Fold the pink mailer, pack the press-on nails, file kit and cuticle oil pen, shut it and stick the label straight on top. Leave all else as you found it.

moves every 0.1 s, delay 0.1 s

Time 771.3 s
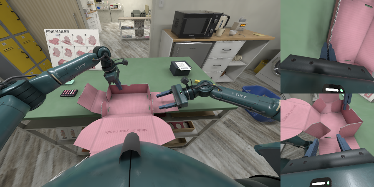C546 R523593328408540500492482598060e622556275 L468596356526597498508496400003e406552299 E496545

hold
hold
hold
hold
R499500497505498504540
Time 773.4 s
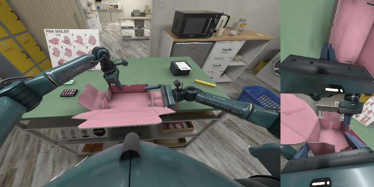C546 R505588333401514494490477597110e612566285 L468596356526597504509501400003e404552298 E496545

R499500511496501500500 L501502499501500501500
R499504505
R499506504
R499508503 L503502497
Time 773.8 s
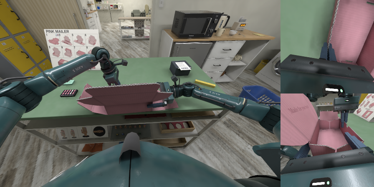C546 R505590335401514492489482598110e610566287 L467596356525597506511503401003e404552297 E496545

R499509503
hold
hold
hold
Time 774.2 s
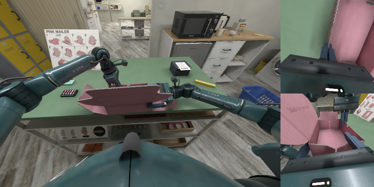C546 R505590335401513492490481598110e610567287 L467596356525597506511503401003e404552298 E496545

R499510503 L503502497499503500540
R499513503 L503502497499503500540
L502502498499502500540
R500513503 L499497501499501500540
L495479503499499500540
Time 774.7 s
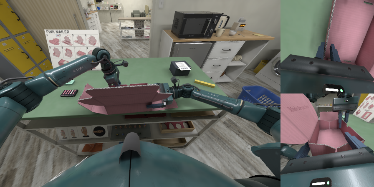C546 R504590335401512492490480598110e609568287 L468596355525597504509502400028e404552298 E496545

L490461505498497500537
L487461503496491500500
L485472499495484500500
L483484496494477500500
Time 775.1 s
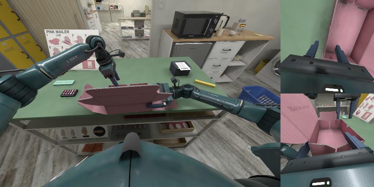C546 R504590335401512493490480597110e609568287 L463581356525597503519498402064e402545298 E496545

L482491495493472500500
L482495494493470501500
L482495494493470501500
L482495494493470501500
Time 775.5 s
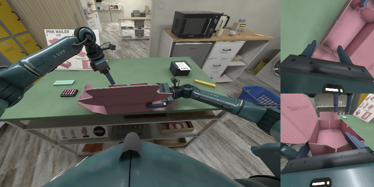C546 R504590335401512493490480597110e609568287 L456577353523597504558490419070e396544295 E496545

L481495493493469500500
L482496493493469500500
L482496494492470501500
L482495494492470501500
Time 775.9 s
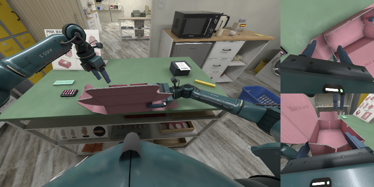C546 R504590335401512493490480597110e609568287 L448574349520598504588483455070e391542291 E496545

L482495493493470501500
L481495493493469501500
L479496492493471500500
L470500486496483500500
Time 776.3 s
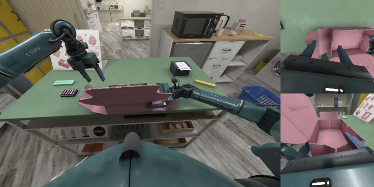C546 R504590335401512493490480597110e609568287 L438571344518598502598482507070e386541286 E496545

L459505479498495500500
L454506477
L455508478
L459519483500500498500
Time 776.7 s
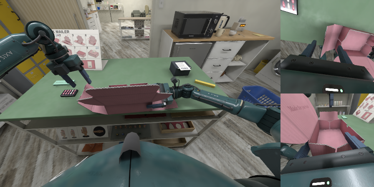C546 R504590335401512493490480597110e609568287 L422573335518598502598482511070e374542271 E496545

L467530491500500495500
L481540497500500493500
L497545501500500492500
L516541503500500492500
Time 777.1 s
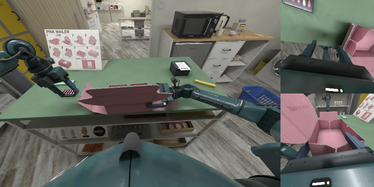C546 R504590335401512493490480597110e609568287 L410587331526597503596474511070e369547260 E496545

L530531505501500492500e503509504
L535513505501500494500
L534497505500500495500
L532489505500500494500
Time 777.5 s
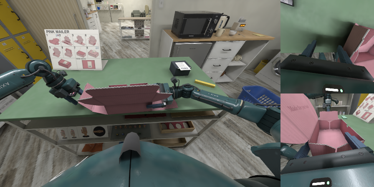C546 R504590335401512493490480597110e609568287 L424596333537593504592463511070e371550264 E496545

L531487505501500494500
L531487504501500496500
L531489504500500498500
L532491505499500497500
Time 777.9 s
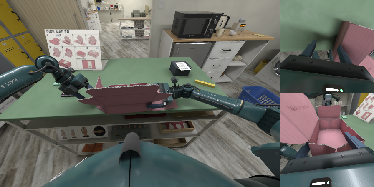C546 R504590335401512493490480597110e609568287 L436590334543590505590457511070e374551269 E496545

L533493505500500495500
L534496505501500494500
L533499505500501495500
L522501503500501497500
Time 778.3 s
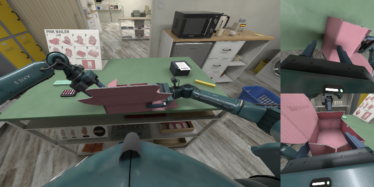C546 R504590335401512493490480597110e609568287 L451587336549587506587451510069e379552276 E496545

L508503502
hold
hold
L501505499489504506480
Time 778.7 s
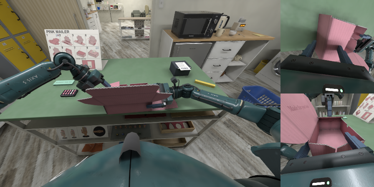C546 R504590335401512493490479597110e609568287 L454587336550586506586449510070e379553276 E496545

L503507497479509513500
L505509496476509517500
L504511494477507518500
L503514492478506518500e536492529
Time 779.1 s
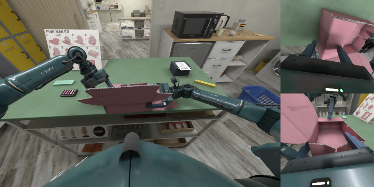C546 R504590335401512493490479597110e609568287 L456590334534591476594468512068e393550291 E496545

L503516492479505517500e535487526
L501521492481503516500e532487521
L500521495485502513500e528490516
L500514498491501508500
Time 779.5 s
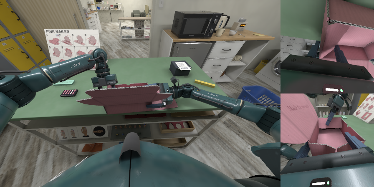C546 R504590335401513492490479597110e609568287 L457596331511585448599495512050e407545301 E496545

hold
hold
hold
R500504502499501499500 L496502501500500500465
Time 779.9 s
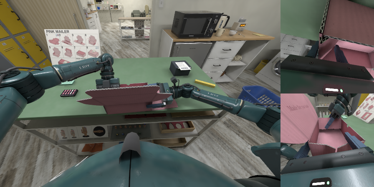C546 R504590336401513492490479597110e609568287 L458598330507583444599500512050e409545302 E496545

R500498503500500500500 L494503500e496495499
R500497502 L493502500499500500500e497493499
R500498500 L494500499499500500500e498494500
L494501498
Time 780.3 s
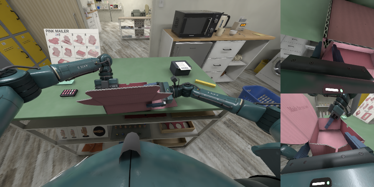C546 R504590336401513492490479597110e609568287 L455599330507582443599499512025e407543301 E496545

L494502499
L496505500
L498509500
L499513500499500501496
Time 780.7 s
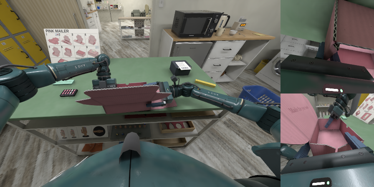C546 R504589336401513492490479597110e609567288 L453599330508582444599499512017e406543300 E496545

L500515499
L501514499499500500496
L501513499498500500508
L501512499498500500490
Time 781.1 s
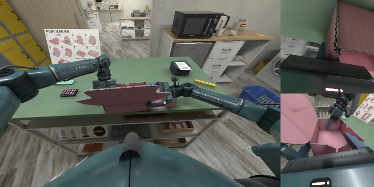C546 R504589336401513493490478597110e609567288 L453600330507583444599500512016e406543301 E496545

hold
L501511498496500499503
hold
hold
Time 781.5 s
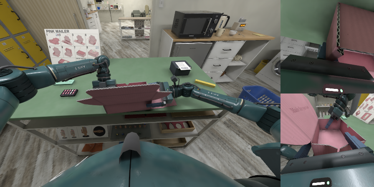C546 R504589336401513492490479597110e609567288 L453601330508584446599499513015e405543300 E496545

hold
L500501501500500500500
hold
hold
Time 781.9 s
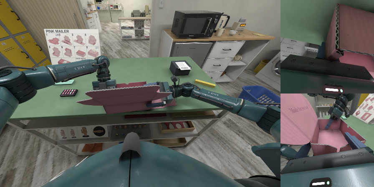C546 R504589336401513492490479597110e609567287 L453601330509585448599498513016e404543299 E496545

L500502499
hold
L500503498497501500500
L501506496494502501500
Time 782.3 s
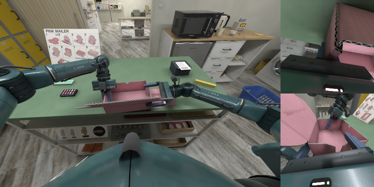C546 R504589336401513492490479597110e609567287 L453601330508584447599498513016e405543300 E496545

L501509495493502501500
hold
hold
hold
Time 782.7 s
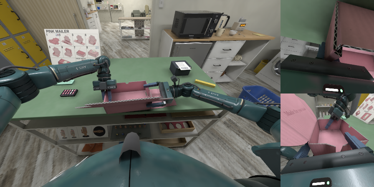C546 R504589336401513493490479597110e609567288 L453601330508582444599499512015e406544301 E496545

L501509496496501501485
hold
L501509496
hold
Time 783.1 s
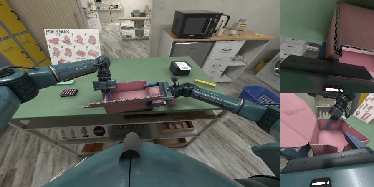C546 R504589336401513492490479597110e609567288 L453601330508583444599499513010e406544300 E496545

hold
hold
L500512496496502501507
L500515496
L500517496
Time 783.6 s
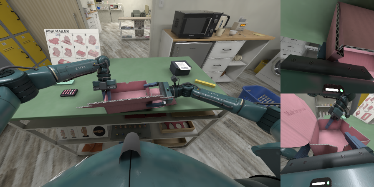C546 R504589336401513492490478597110e609567288 L453601330508583444599499513010e406544301 E496545

L500519496
L500520496496502501507
hold
L500518495494502501507
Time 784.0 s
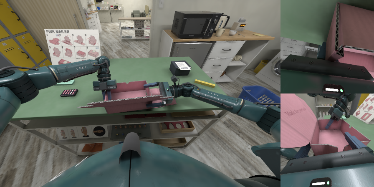C546 R504589336401513493490478597110e609567288 L453601331508584446599499513010e406544301 E496545

L500518495
hold
hold
L500521495
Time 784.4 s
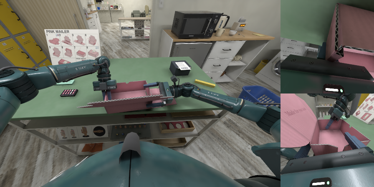C546 R504589336401513492490478597110e609567288 L453601331508584446599499513010e406544301 E496545

L500524495
hold
L500523494
hold
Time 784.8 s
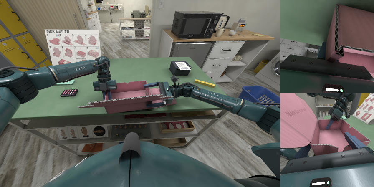C546 R504589336401513493490478597110e609567288 L453602332508585447599499513010e406544301 E496545

hold
hold
hold
hold
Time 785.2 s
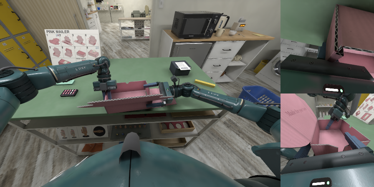C546 R504589336401513493490478597110e609567288 L453602332508585448599499513010e406544301 E496545

L500522494491502501510
L500522494491502501506
hold
hold
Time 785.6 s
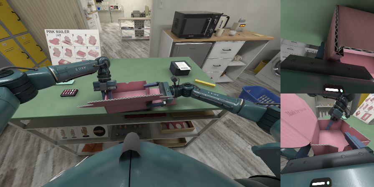C546 R504589336401513493490478597110e609567288 L453602332507585448599499513016e405544301 E496545

hold
hold
hold
hold
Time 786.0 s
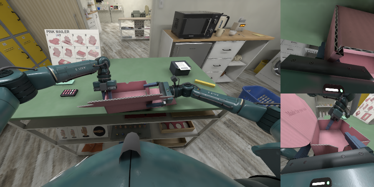C546 R504589336401513493490478597110e609567288 L453602332507585449599499512016e405544301 E496545

hold
hold
hold
hold
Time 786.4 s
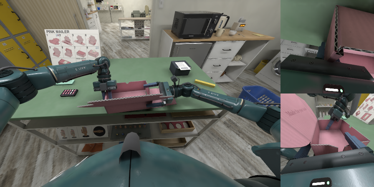C546 R504589336401513493490478597110e609567288 L453602332507585449599499512016e405544301 E496545

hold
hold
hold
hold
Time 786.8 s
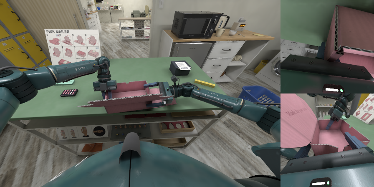C546 R504589336401513493490478597110e609567288 L453602332507585449599499512016e405544301 E496545

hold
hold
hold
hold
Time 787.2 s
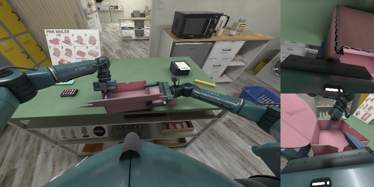C546 R504589336401513493490478597110e609567288 L453602332507585449599499512016e405544301 E496545

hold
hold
R503501503499500500460 L501520493490501501484
R520497503498500500460 L501512493
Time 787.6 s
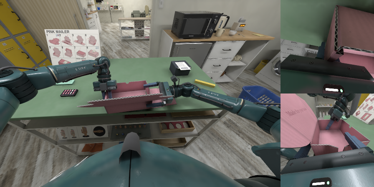C546 R505588336401513492490479597107e609567288 L453602332507586449599499513011e405544301 E496545

R539493503496499499460 L501503493
R550493504495499499462 L501502493
R552494506495500497500 L500503493
R539496507495500485500 L500504494
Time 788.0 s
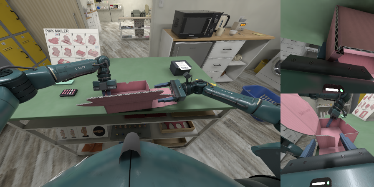C546 R524585337401515491489485598071e617561280 L453601330507583445599499513010e406543300 E496545

R525498509496501473500
R520499511497502467500
R520499511496503467500
R518499510494507471500
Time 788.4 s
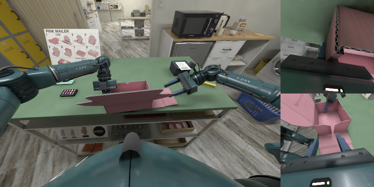C546 R536584342420560492489498599060e619549283 L453601330508583445599499513010e406544300 E496545

R514499508491511476500e497478509
R507499506488518482500
R502500505486525487500
R500501504485528489500
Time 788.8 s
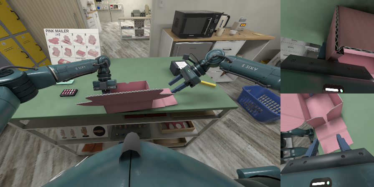C546 R539583344437578501521516596060e619541285 L453601330507583445599499513010e406543300 E496545

R499500504484528490500
R499500503484528490500
R500500502485528490500
R500501502485528490500
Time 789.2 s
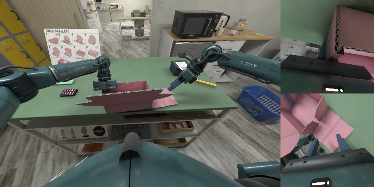C546 R539583345452587505562530573060e617537288 L453601330507583445599499513010e406543300 E496545

R500501502485529490500
R500500501485528490500
R500500501485528490500e487488514
R500500501484528490500
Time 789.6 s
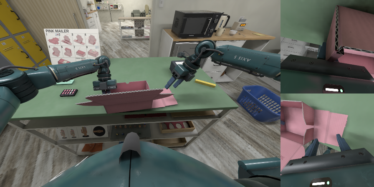C546 R539583346468595502590530533060e612533293 L453601330507583445599499513010e406544300 E496545

R502502501486526489500
R507516501493517485500
R513530502499506482500
R514538502501501487500
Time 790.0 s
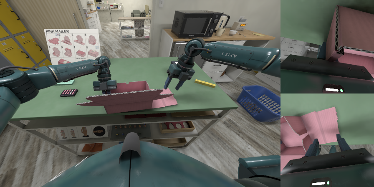C546 R542590346487599498599513511060e606531299 L453601330507583445599499513010e406544300 E496545

R512537502e501509500
R507523501
R502507501
hold
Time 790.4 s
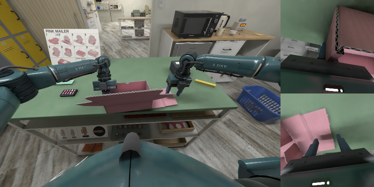C546 R545600346491600499599509511060e606533299 L453601330507583445599499513010e406544300 E496545

hold
R500509506500498500500
R500517511500496500500
R499517508
R499512503500499500500
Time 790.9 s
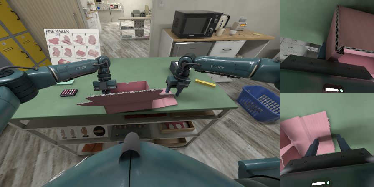C546 R545605349491600499599509515059e604535301 L453601330507584446599500513010e406543300 E496545

R500509501
hold
hold
R496508501
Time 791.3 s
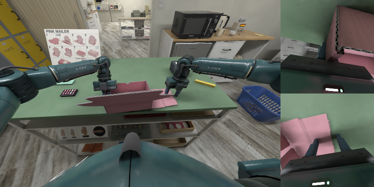C546 R545605350492600499599508515059e604535301 L453601330507584446599500513010e406544301 E496545

R493506500
R490505500
R487504499
R487503498
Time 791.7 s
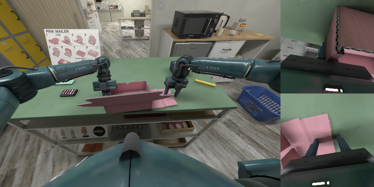C546 R543605349492600499599508515060e602535302 L453601330507584446599500513010e406544300 E496545

R489502498
R492502499
R495501500
R495498500
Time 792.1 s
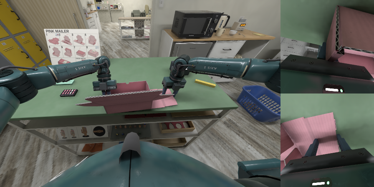C546 R540605349492600499599508514060e601535303 L453601330507584446599500513010e405543300 E496545

R495495499
R494492500
R494491500
R493490500
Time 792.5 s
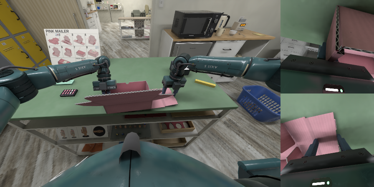C546 R540602349493600499599508514061e601534303 L453601330507583445599500513010e406543300 E496545

R491488499
R489486499
R487485499
R484485498
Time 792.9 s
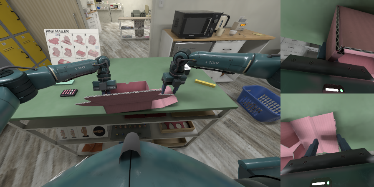C546 R538596349493600499599507514061e600532303 L453601330507583445599500513010e406543300 E496545

R481486497
R480489497
R480492497
R482493497
